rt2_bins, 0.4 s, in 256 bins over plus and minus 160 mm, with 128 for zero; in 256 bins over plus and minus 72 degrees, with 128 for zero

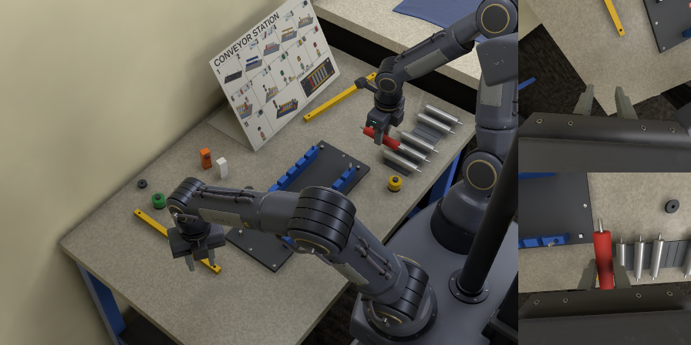R 375 -253 122, 0 0 -100, 2 -100 0, 24. L 433 376 216, 0 0 -100, -56 -83 0, 34. Base. Camera -188 850 1447, 43 -47 -77, -76 -65 -3

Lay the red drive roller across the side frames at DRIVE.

0 147 202 123 128 128 128 254 128 128 128 128 128 128 177 128 128 128
